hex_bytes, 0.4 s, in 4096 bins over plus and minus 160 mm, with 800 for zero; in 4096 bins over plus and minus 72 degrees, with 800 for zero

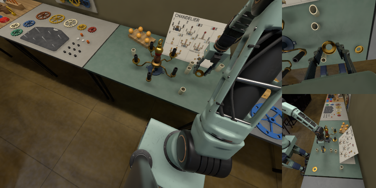R 383 534 420, 0 100 0, 95 0 -30, 57. Base. Camera 683, 0 90 44, 100 0 0

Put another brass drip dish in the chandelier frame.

87C39F6138008086C9A17800800800
